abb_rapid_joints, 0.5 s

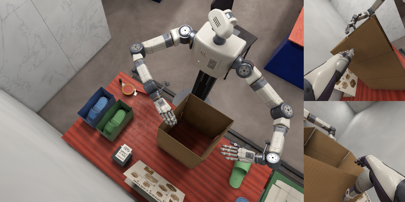R joints 78 38 -72 98 104 -31 -22, 586 24 481, 20 54 -82, 30 76 57, 96, tips 15 -12 123, 21 105 124, 4 106 125, -13 107 122, -28 105 102. L joints 39 73 -29 72 -47 83 101, 512 450 387, 14 -37 -92, -32 86 -39, 29, tips 55 -104 75, 27 -143 98, 4 -153 102, -18 -145 97, -40 -122 86. Torso joints 851. Base. Camera 987 199 1718, -31 -25 -92, -61 80 -1
T_ROB_R: MoveAbsJ [78.2,38.1,-72.4,97.8,103.9,-31.5,-22.2], vmax, fine, tool0;
T_ROB_R: g_MoveTo 96.0;
T_ROB_R: Set_thumb [14.9,-12.4,122.9];
T_ROB_R: Set_index [20.8,105.5,123.9];
T_ROB_R: Set_middle [4.1,105.9,125.2];
T_ROB_R: Set_ring [-12.6,107.0,121.8];
T_ROB_R: Set_little [-28.3,104.6,102.0];
T_ROB_L: MoveAbsJ [38.7,72.7,-28.8,71.9,-47.4,83.2,101.1], vmax, fine, tool0;
T_ROB_L: g_MoveTo 29.3;
T_ROB_L: Set_thumb [55.1,-103.6,74.7];
T_ROB_L: Set_index [26.6,-143.0,98.0];
T_ROB_L: Set_middle [3.8,-152.9,101.5];
T_ROB_L: Set_ring [-17.6,-145.3,97.4];
T_ROB_L: Set_little [-39.6,-122.4,86.1];
Set_torso [851.5];
Set_base [0.0,0.0,0.0];

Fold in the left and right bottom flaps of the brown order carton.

T_ROB_R: MoveAbsJ [80.9,32.7,-76.2,95.9,98.3,-28.5,-15.4], vmax, fine, tool0;
T_ROB_R: Set_thumb [14.9,-11.8,122.8];
T_ROB_R: Set_index [20.7,105.3,124.0];
T_ROB_R: Set_middle [4.1,105.8,125.3];
T_ROB_R: Set_ring [-12.7,107.2,121.3];
T_ROB_R: Set_little [-28.3,104.7,102.4];
T_ROB_L: MoveAbsJ [38.0,73.5,-29.9,80.6,-49.4,77.1,106.6], vmax, fine, tool0;
T_ROB_L: g_MoveTo 28.5;
T_ROB_L: Set_thumb [55.2,-103.6,74.7];
T_ROB_L: Set_index [26.5,-143.8,96.1];
T_ROB_L: Set_middle [4.8,-151.8,102.6];
T_ROB_L: Set_ring [-17.9,-144.5,98.1];
T_ROB_L: Set_little [-39.6,-123.4,85.1];
